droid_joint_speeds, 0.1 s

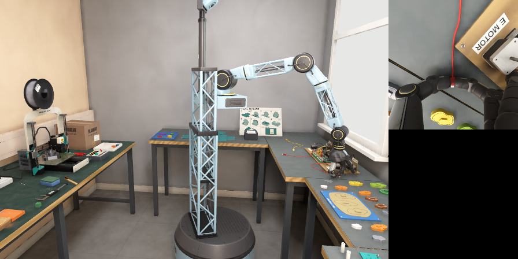R joints 37 73 -1 82 16 22 -72, 657 -433 5, 10 3 -99, 94 33 11, 5, tips 0 -16 157, 30 116 164, 0 12 159, -30 114 165. Torso joints 740. Base. Camera -506 -1774 635, 19 96 -21, 98 -19 0

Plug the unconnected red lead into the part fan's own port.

[0.00, 0.00, 0.00, 0.00, 0.00, 0.00, 0.00, 1.00, 0.000, 0.000, 0.000, 0.000, -0.011, 0.003, 0.000, -0.010, -0.008, 0.000, -0.025, 0.013, 0.000, 0.000, 0.000, 0.00]
